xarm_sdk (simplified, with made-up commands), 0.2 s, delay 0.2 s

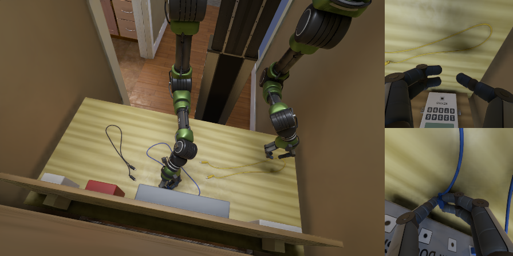R 533 -166 19, 27 8 -96, -66 74 -12, 7, tips 0 -27 148, 12 -3 137, -12 -3 138. L 344 279 147, 24 0 -97, 0 100 0, 24, tips 0 21 130, 12 -20 131, -12 -20 131. Base. Camera 744 -123 955, -50 0 -87, -17 98 10
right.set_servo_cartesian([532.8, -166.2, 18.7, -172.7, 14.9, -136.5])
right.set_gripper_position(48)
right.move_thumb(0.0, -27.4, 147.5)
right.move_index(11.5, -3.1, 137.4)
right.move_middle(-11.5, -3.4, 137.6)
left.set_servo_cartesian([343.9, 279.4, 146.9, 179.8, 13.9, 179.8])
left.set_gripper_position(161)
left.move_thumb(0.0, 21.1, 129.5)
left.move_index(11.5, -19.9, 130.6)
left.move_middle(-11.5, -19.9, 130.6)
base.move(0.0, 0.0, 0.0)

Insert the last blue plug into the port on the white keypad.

right.set_servo_cartesian([533.8, -110.2, 73.4, -183.5, 21.1, -142.4])
right.set_gripper_position(0)
right.move_thumb(0.0, -17.9, 145.7)
right.move_index(11.5, -5.5, 136.0)
right.move_middle(-11.5, -11.0, 132.9)
left.set_servo_cartesian([343.9, 279.3, 147.1, 179.8, 14.0, 179.8])
left.set_gripper_position(163)
left.move_thumb(0.0, 21.3, 129.6)
left.move_index(11.5, -20.2, 130.8)
left.move_middle(-11.5, -20.2, 130.8)
